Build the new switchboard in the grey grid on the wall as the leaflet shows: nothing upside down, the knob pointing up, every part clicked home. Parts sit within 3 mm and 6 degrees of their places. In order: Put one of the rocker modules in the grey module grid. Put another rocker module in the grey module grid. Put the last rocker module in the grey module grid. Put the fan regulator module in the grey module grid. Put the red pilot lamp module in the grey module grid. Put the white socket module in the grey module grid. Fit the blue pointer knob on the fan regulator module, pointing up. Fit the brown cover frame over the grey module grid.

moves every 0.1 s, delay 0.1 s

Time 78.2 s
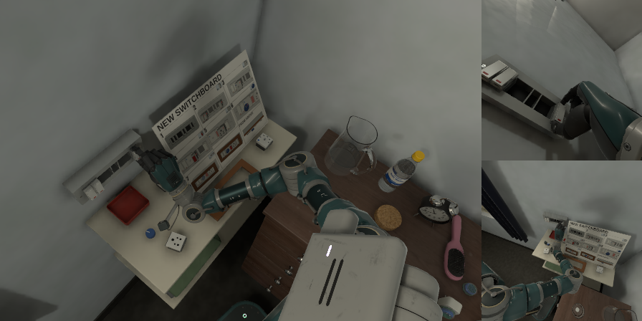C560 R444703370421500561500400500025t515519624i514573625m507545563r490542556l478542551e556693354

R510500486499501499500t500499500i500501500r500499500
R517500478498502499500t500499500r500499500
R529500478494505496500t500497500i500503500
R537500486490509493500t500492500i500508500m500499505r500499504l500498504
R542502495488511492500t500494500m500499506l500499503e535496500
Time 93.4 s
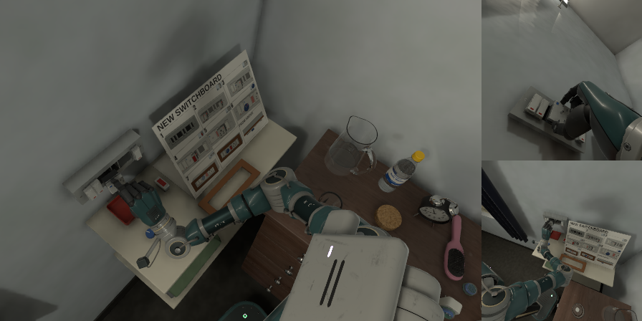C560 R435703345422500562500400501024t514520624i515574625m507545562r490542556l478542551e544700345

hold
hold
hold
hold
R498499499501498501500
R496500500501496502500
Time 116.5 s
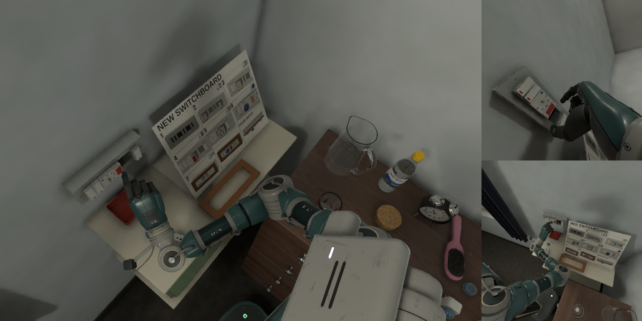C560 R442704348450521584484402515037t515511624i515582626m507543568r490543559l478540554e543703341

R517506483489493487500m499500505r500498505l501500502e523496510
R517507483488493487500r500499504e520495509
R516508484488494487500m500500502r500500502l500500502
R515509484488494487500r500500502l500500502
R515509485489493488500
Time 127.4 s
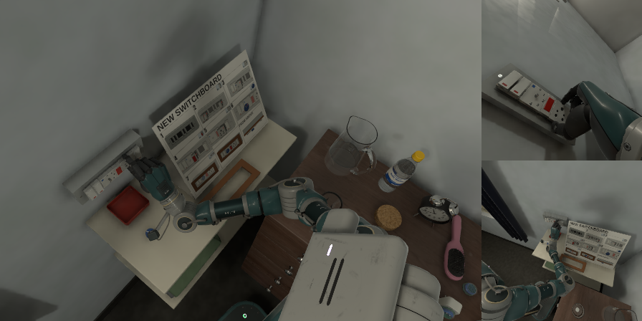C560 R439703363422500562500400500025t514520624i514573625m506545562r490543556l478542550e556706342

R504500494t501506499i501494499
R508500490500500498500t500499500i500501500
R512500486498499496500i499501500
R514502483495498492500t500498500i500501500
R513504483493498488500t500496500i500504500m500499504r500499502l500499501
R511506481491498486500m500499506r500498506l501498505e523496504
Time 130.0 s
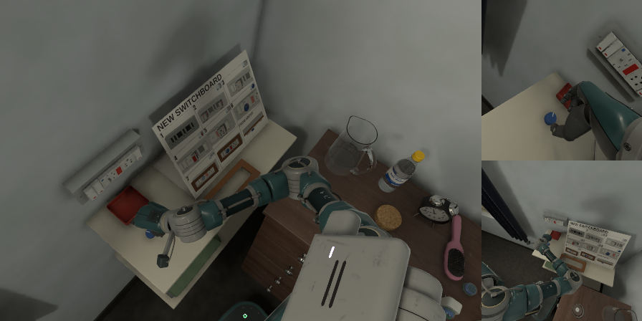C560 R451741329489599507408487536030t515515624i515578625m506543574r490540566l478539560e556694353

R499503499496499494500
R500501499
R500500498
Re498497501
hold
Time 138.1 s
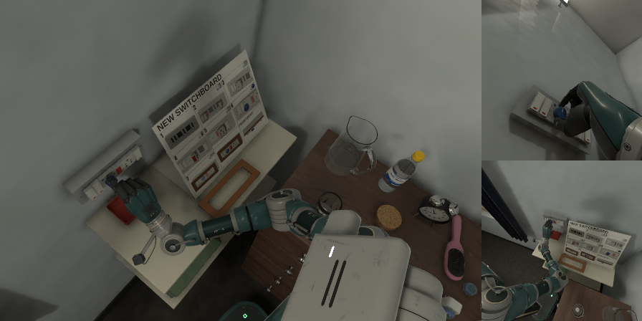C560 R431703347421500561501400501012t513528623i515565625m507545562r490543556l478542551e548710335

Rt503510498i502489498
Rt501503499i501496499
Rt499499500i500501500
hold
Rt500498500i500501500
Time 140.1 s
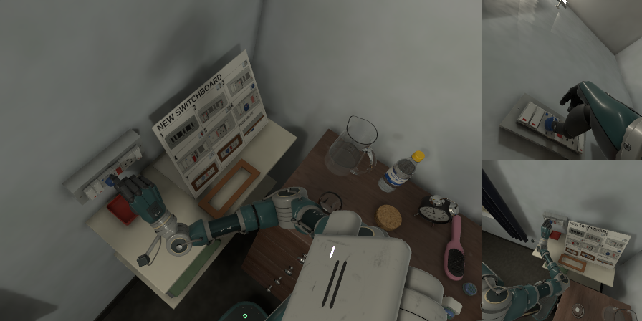C560 R435697345421500561501400501023t515520625i515573625m507543574r490540566l479538559e553710337

R494498504
R493500503
R492499505
R492500506
R494500505t502500500
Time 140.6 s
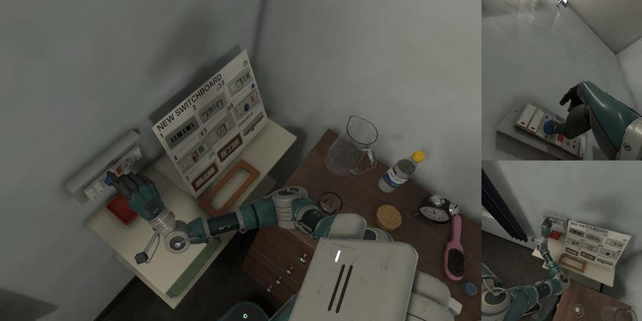C560 R434695346421501561501400502023t514520624i515573625m507543574r490540566l479538559e551709337

R498500501
R503500497
R509500492t502500500e508500502
R513500487
R511499489t499500500
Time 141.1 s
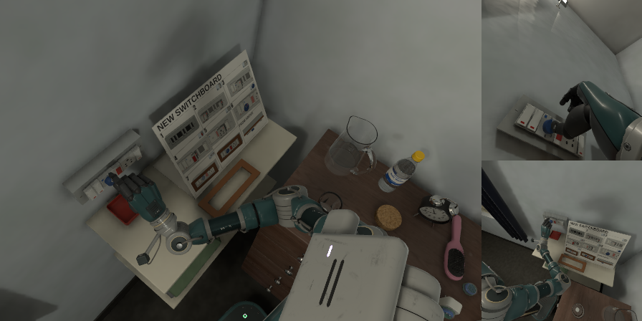C560 R436696345421501561501400502023t516520624i515573625m507543574r490540566l479538559e553709338

R505499494t499500500
hold
hold
hold
hold
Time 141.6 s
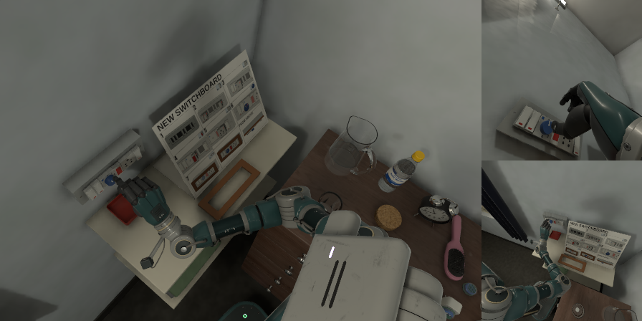C560 R438696343421500561501400501023t515520624i515573625m507543574r490540566l479538559e555710337

Rt500499500i500502500m500500501
Rt500493502i500510502m499501512r500499505l501500501
Rt500481502i503521502m498512533r499501525l502497512
Rt500473499i505527499m497542547r497527550l499510539
Rt500476497i503519497m498555538r497554550l494541547
Rt500485497i503512497m500545517r498564529l491565529
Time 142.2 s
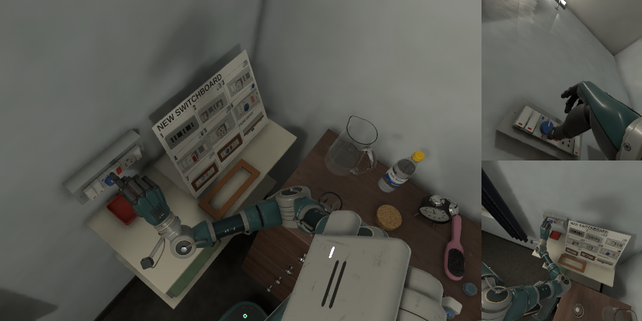C560 R438696343421500561501400501069t515498626i519598626m504566617r489550606l480539587e555710337

Rm500527502r500537507l492554506
Rm500513500r501518498l499525496
Rm500507500r500508498l501508497
Rm500501500r500506499
Ri498500500m500485500r500494501l501500500
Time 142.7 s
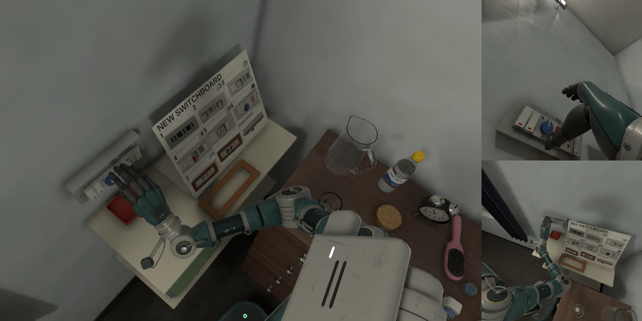C560 R438696343421500561501400501096t515488623i521605624m504606626r488605622l472601604e555710337

Ri496500500m500456487r500462496l502480505
Ri495500500m502443463r502437470l505450495
Rm502458454r502447450l506441468
Rm502481467r502474451l504461453
Rr501495473l502488462
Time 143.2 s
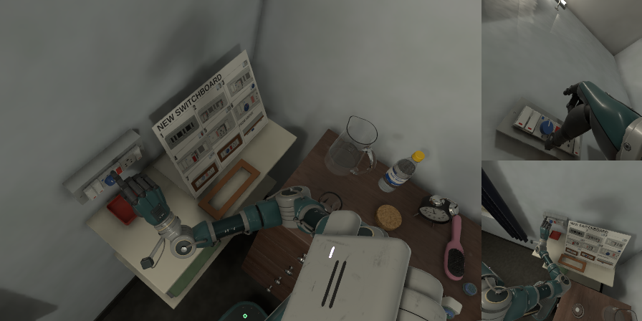C560 R438696343421500561501400501073t515488623i516605624m506546585r490541584l478542588e555710337

Rm500498493l500501484
Rl500501496
Rr500500498l501500498
Rt500503501i499492502
R500502499t500508501i499486501
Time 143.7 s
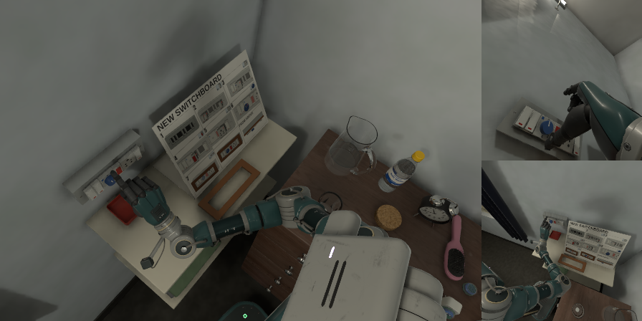C560 R438696343421500561501400501071t515488623i515605624m506543575r490540567l479539561e555710337

R500504499t500511501i500484501l500500499
R499506498t500512501i500489500
R499505498t500511500i500489500
R499505498t500511500i500488500
R500505498500500499500t500511500i500494500
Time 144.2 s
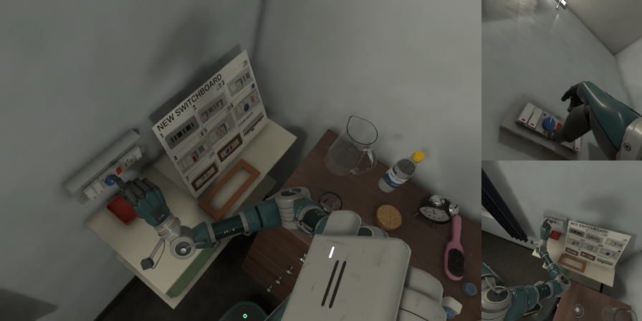C560 R438698343421500561501400501045t515504625i515584625m506543575r490540566l479539560e555710337

R500506498t500511500i500495500
R500505498t500501500i500497500
R499505498t501504500i501491499m500500498r500501499l500501499
R499505498501499500500t500501500i500499500m500501500r500501500l500501500
R499505499t500504500
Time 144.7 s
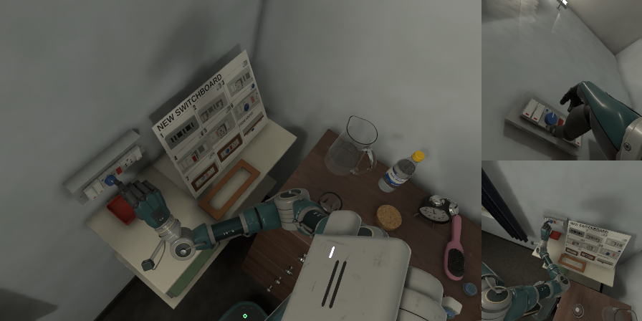C560 R437701343421501561500400501030t515514625i515573625m506543573r490540565l478539559e554711336

R499504500t500503499i500499500m500500501
R496502501t500502500i500501500l501499500
R493501503
R492500505
R492500505
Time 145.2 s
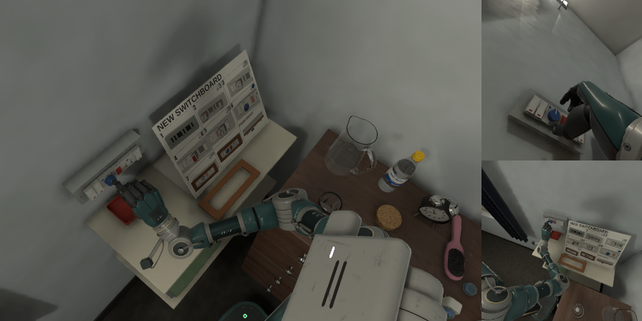C560 R435703344420500561500400501028t515517625i515576625m506543574r490541566l479539559e553710336

R492499505
R492499505
R494499503
R496500501
hold
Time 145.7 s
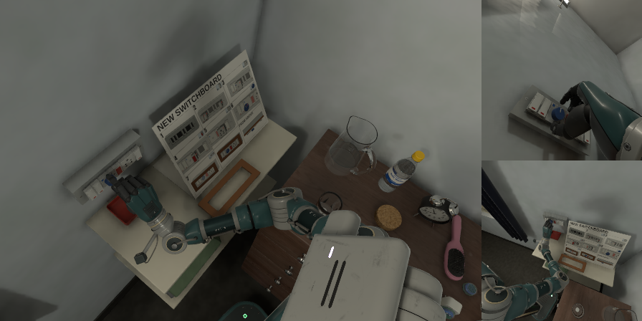C560 R431703347420500561501400501028t515517625i515576625m506543574r490541566l479539559e549709336

hold
Rt500501500
Rt500507500i500494500
Rt500512500i500488500
Rt500512500i500488500
Rt499512500i500488500
Rt500503499i500497499
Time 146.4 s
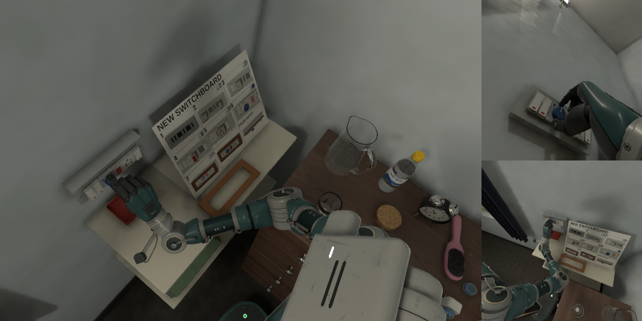C560 R431703347420500561500400501014t515526625i515567626m506543574r490541566l479539559e549709336

Rt501509497i502491497m500500497r500500497l500501498
Rt502515494i503486494l500500497
Rt501515495i502486495m500500497r500500497
Rt501516495i502484495m500500497r500500497l501500498
Rt501516496i501484496m500500497r500500497l501501498
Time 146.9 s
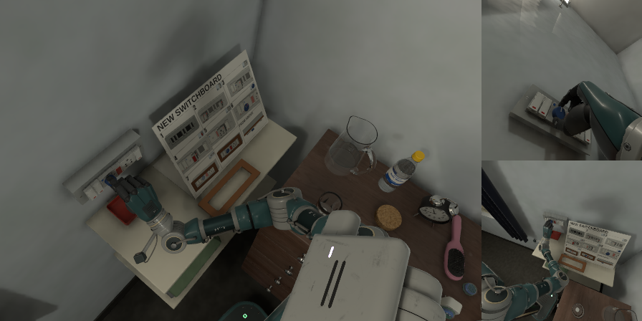C560 R431703347420500561500400501012t516528624i516566625m506543571r490540563l479539557e549709336

R500499498498500501500m500500497l501501498
R501499498495500504500t501513497i501487497m500500497r500500497l500500498
R500500498493500506500m500500497l500500498
R500500498492500507500t502514496i502487496m500500497r500501497l500500498
R500500498492501507500m500500497l500501498
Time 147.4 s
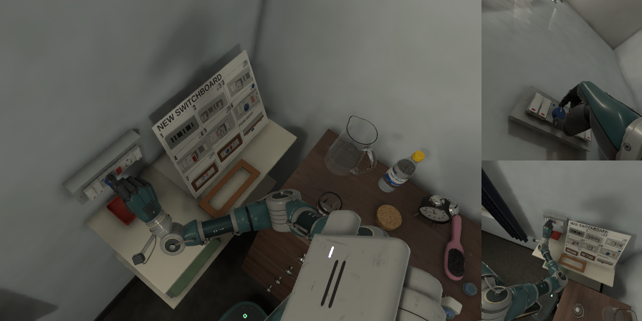C560 R431703347420500560505400507012t514528624i515566626m506543567r490540559l479540554e548710334

R500500499492501506500
R500500498493500505500t504516495i502485495m500501498r500501499l500501499
R501500498495500504500t504516496l500501499
Rm500501499r499501499
Rr499501499
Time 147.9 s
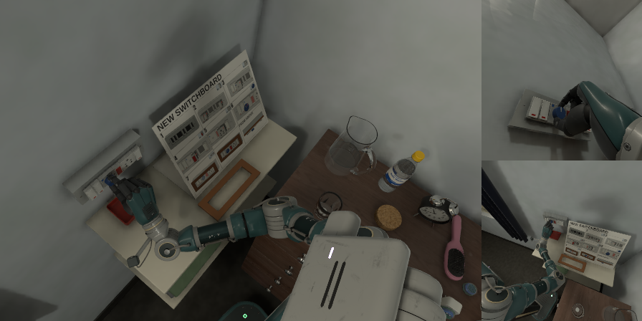C560 R431703347421500561515403520012t513528624i516566625m506544563r490542557l478541551e546712331

R500500499501500499500
R500500499504500497500
R501499498504500497500
hold
R500500498
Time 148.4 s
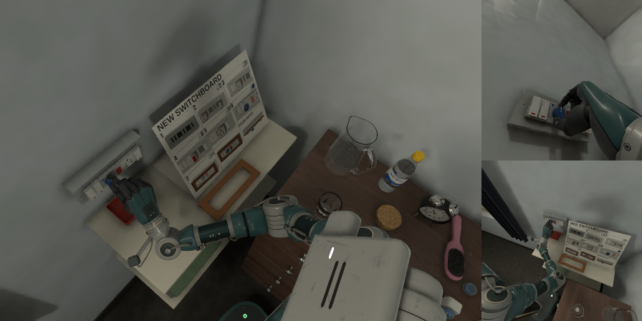C560 R431703347421500561513402517012t515528624i516566625m506545563r490543556l478542551e546712332

hold
Rt504515496
Rt502507498i501493498
Rt500499500i500501500
hold
Rt500498500i500501500
Rt500498500i500501500
Rt500497500i500503500
Rt500491500i500509500m500499505r500498503l501498502
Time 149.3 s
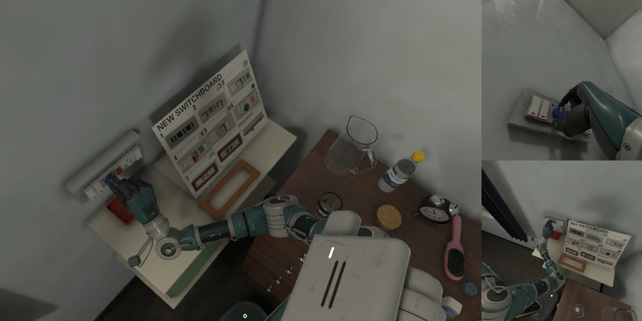C560 R431703347421500561512402517016t515526624i516569625m506545563r490543556l478542551e546712332

Rm500499506r500498506l501498505
Ri499505500m500500506r500498506l500499504
Rm500500506r500500503l500499503
Rm500500506r500500502l500500502
Rr500500502
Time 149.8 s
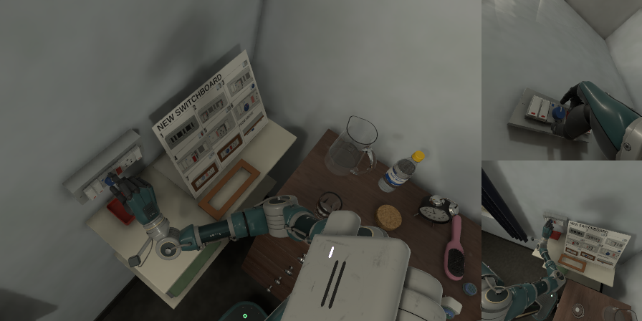C560 R431703347421500561512402517028t515517624i515577625m506544571r490540562l478539556e546712332

R502500497l500500502
R505502495r500500502
R508505492r500500502l500500502
R510506489r500500502l501500502
R512507487
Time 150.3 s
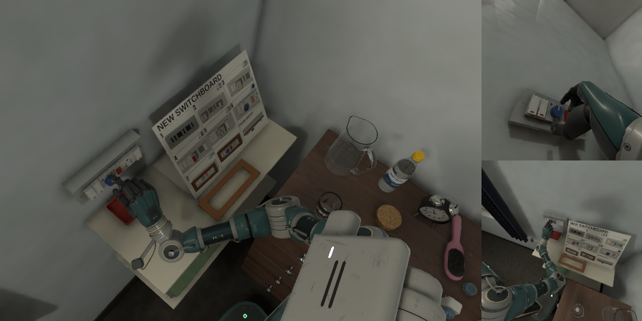C560 R434704345421500561512402517029t515517624i515577625m506544574r490540565l478539559e548713331

R514509487
R512508489
R508505492
R504502495
R501501497
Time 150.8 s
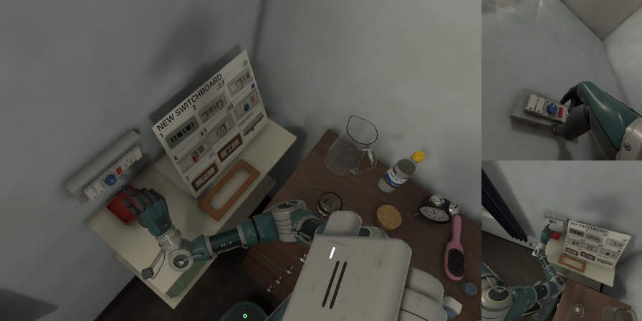C560 R440708341421500561512402517029t515517624i515577625m506544574r490540566l479539560e553715329

hold
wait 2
Rt500499500i501501500m500500501
Rt500492501i501509501m500499512r500500504l500499501
Rt500482501i503518501m498514535r499503529l501498516
Rt500475499i505525499m498545547r497531552l499512540
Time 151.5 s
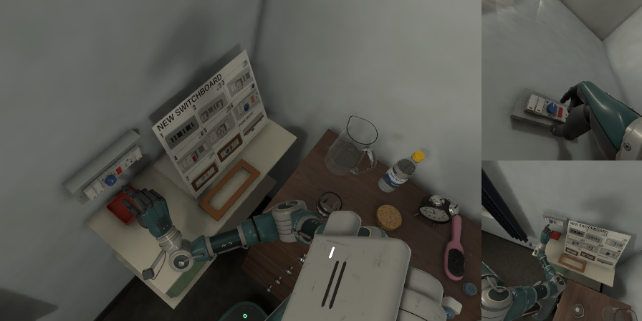C560 R440708341421500561513402517035t515513625i515582626m506542581r490540569l479538561e553715329

Rt501479497i505517498m498555536r498562548l493545546
Ri504511497m500547516r499563525l492565526
Rm500525502r500537504l495549504
Rt500498500m500511500r500514498l499525493
Ri500501500l500509496
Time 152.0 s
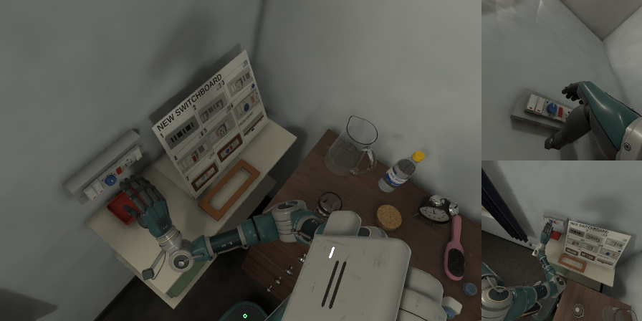C560 R440708341421500561513402517096t516489623i521605624m504603625r488604622l472598605e553715329

Rm500502500
hold
Ri500496501m500499500r500499500
Rt500502501i500496502m500499500r500497500l500498501
R501499497t500506502i500494502m500498500e500498504
R507500498500500499500t500502501i500500501m500498500
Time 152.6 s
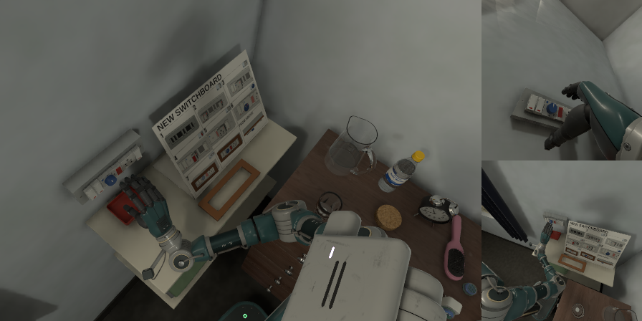C560 R440708341421500561513402517096t515488623i521603625m504605625r488605621l472604603e553715329

R516500500499500498500m500498500
R526501502496499494500
R532501503493499490500
R536502505491499487500
R536503506491498485500
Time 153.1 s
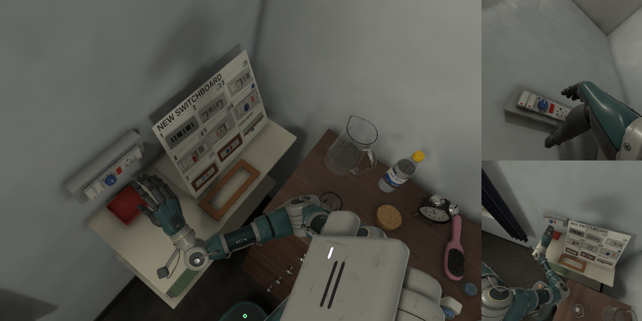C560 R450709342421511560504403523096t515491624i521601626m504603625r488604621l472602603e565714333

R535504507490498485500
R535506507490499485500e541479513
R534507508490499485500
R533507509490498485500
R534508509490498485500
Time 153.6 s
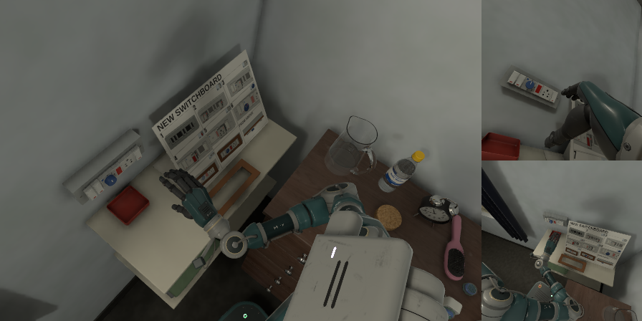C560 R469714347427543552476411539096t515490624i521601626m504603625r488604621l472602603e589704340

R534509509490498484500
R532510510490499484500e530464513
R531511511490499485500
R531513512490498485500
R531514513490498484500
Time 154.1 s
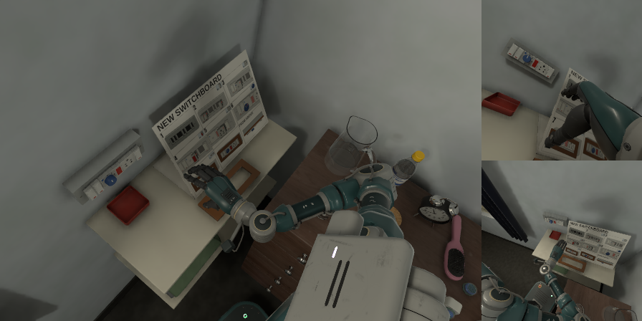C560 R488720353442571539451431553096t515490624i521601626m504603625r488604621l472602603e606687347

R530515513490499484500
R528516513490499484500
R526519514490498484500
R524521515489498485500
R521523515489499485500
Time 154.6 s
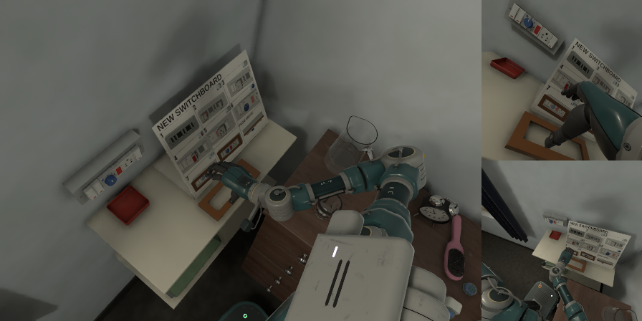C560 R504730360465591523432459561096t515490624i521601626m504603625r488604621l472602603e615670349

R515523515490499484500
R508522513490499484500
R501519510490499485500
R498513505492499488500e485501511
R497507502495499493500
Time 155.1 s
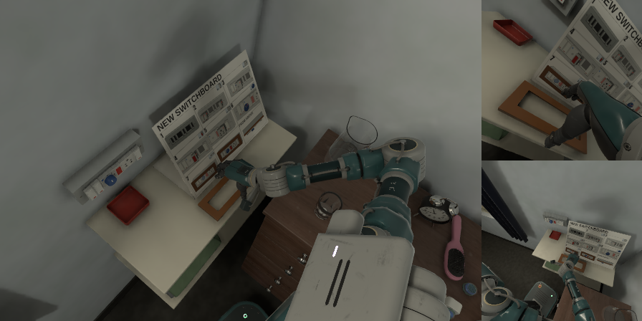C560 R512743368493600505423491564096t515490624i521601626m504603625r488604621l472602603e612667353

R499503500498500496500
R500502499
R500501499500500500500
R499500499
hold
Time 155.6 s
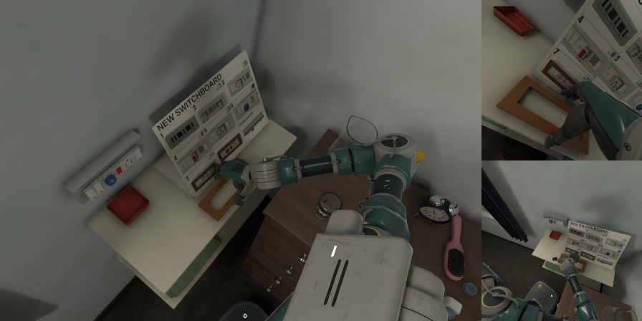C560 R511745369500600500422500563096t515490624i521601626m504603625r488604621l472602603e609667355

hold
R500499498
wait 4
R500499499
hold
hold
R499500499
R500504498
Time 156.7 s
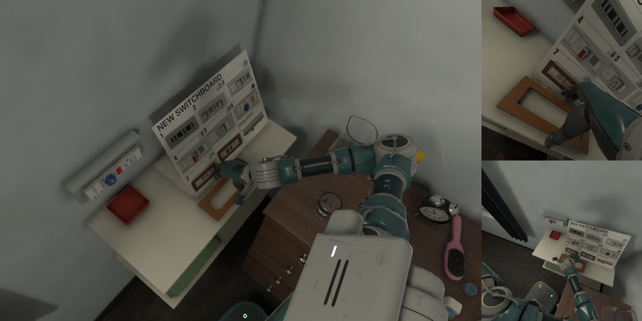C560 R511745369500600500422500563096t515490624i521601626m504603625r488604621l472602603e609667355

R500509497
R500511498
R500510499
R500507498
R500503498
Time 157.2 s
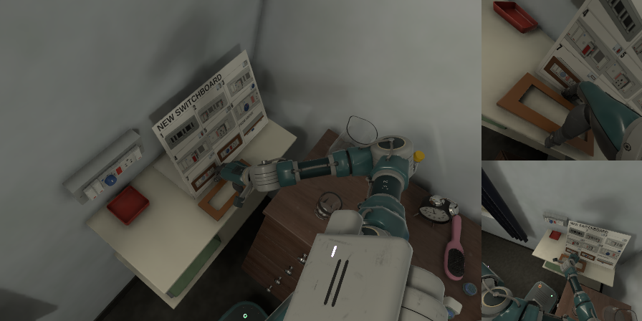C560 R511749369500600500422500563096t515490624i521601626m504603625r488604621l472602603e608669355

R500501498
hold
hold
R500502498500500499500t500507500i500497499m500494500r500494500l500498501
Rt500513500i500492499m500489500r500488500l500494503
R500502497499500499500t500513500i500490499m500487500r500487500
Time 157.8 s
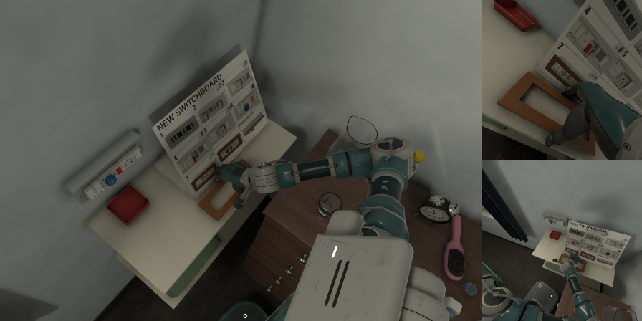C560 R511750369500600501423499563092t516494624i521599626m504602625r488600621l472601604e608670354

Rt500512500i500489500m500487501r500487500
Rt499504501i500497501m500496501r500499500l501494503
Rt499523501i500488502m501496501r500497501
Rt500543495i499478500m501491500r500495501
Rt503556488i499470498m501486499r501492501l500498501
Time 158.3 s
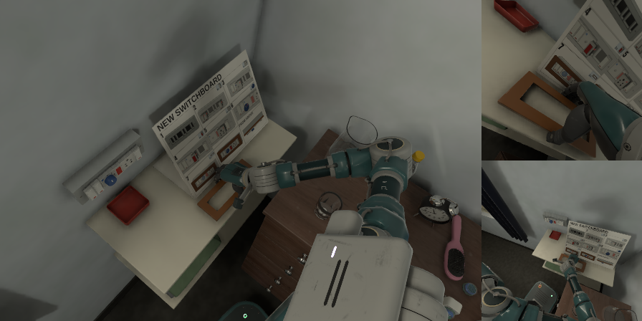C560 R511750369499600500422499563081t516500624i521595625m504596625r487595621l473592608e608670354

R502499497i499469498
R502494495500500500500t502553488
R501485492504500504500i500468498m500485499
R498476487508500509500
R492470482511500513500
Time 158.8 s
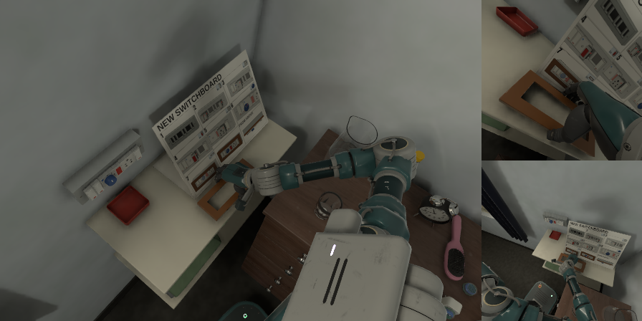C560 R511746367496600504423494563079t516502625i521595625m504596625r488595622l472591609e610669354

R484467478513499515500
R476468477513499515500
R470471478512500515500
R467474479512500516500
R466476479513499516500e482528497
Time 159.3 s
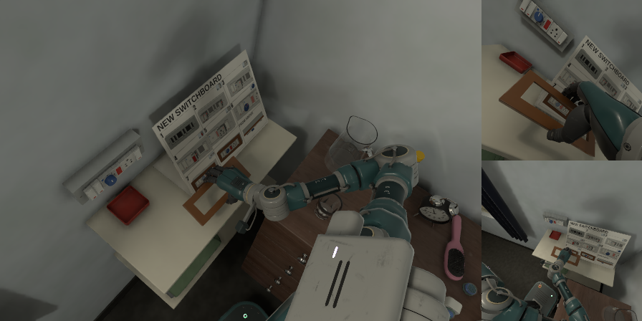C560 R500729357469592525429460558079t516502624i521595625m504596625r488595622l472591609e612673351

R465478479513499515500e478530497
R464479480513500515500e474533495
R462481482513500515500e471535493
R461482484513500515500e469534491
R460483485513499516500e467532490
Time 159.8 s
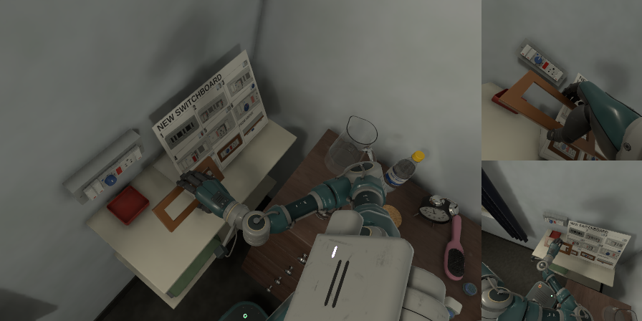C560 R479717347445571544445429545079t516502624i521595625m504596625r488595622l472591609e599690348

R460484486513499516500e465528490
R459485488513500515500e463525490
R458485491513500515500e461521490
R458487495513499516500t500552488e460516492
R459489500513499516500e459511494
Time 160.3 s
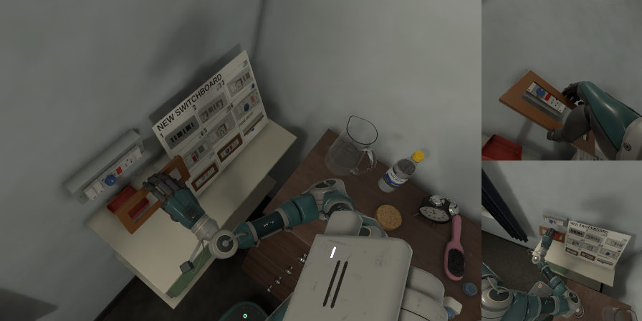C560 R457708342428540556469408526079t516502624i521595625m504596625r488595622l472591609e578706342

R463491505513500515500e461506496
R469494508513500515500
R477497510512499513500
R485499511509499511500
R492499509506500507500
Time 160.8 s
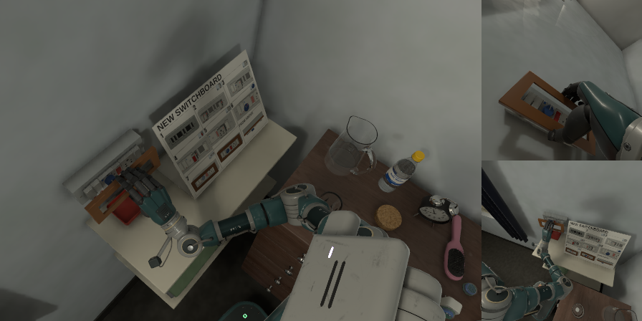C560 R440703346421506561495400504079t514502624i521595625m504596625r488596622l472591609e559709339

R496499505
R498499502t503552489r500492500
R499499500500500500500
hold
R499500498
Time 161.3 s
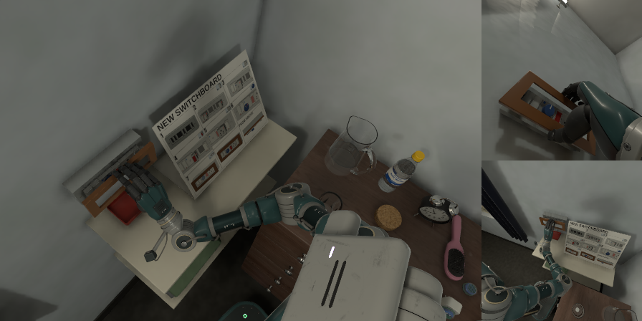C560 R438703349421500561500400501079t515502624i521595625m504596625r487596621l472591609e555708339

Rr501491501
R500500498
hold
hold
R496501502502501502500
R491503505504502505500
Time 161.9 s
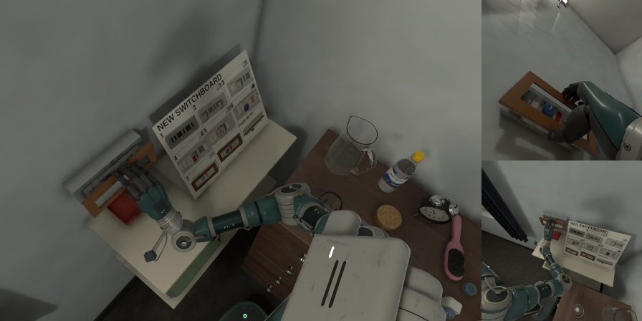C560 R438703349421500561500400500079t515502624i521595625m504596625r488596622l472591609e555708339

R488504506505502506500t504553489
R489503505505501505500
R492501505503501503500
R495499504
R498497502
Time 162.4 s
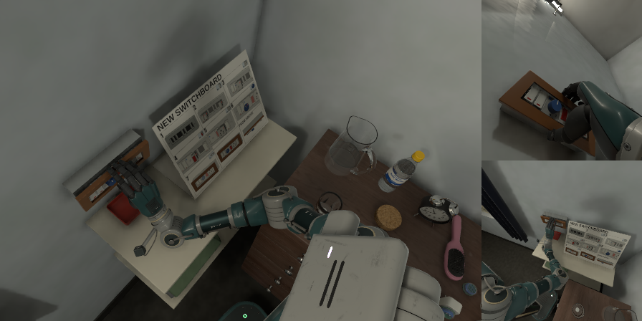C560 R432704353423489563509401493079t516502624i521595625m504595625r488595622l472591609e546708337

R499496502499499499500
R499496501497499496500
R498497500496499495500
R497499500497499495500
R496500501498499497500
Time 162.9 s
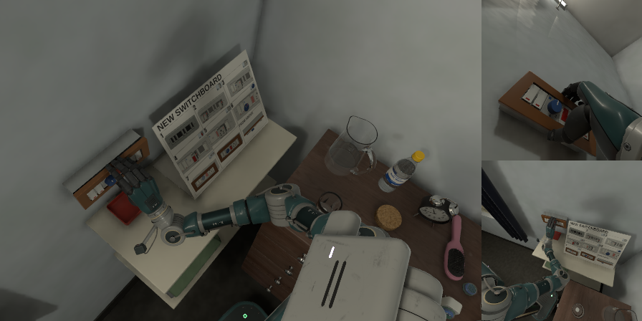C560 R432703354422496562503400498079t516501624i521595625m504595625r488595622l472591609e547708338

hold
R496500501499499499500
hold
hold
R499500498
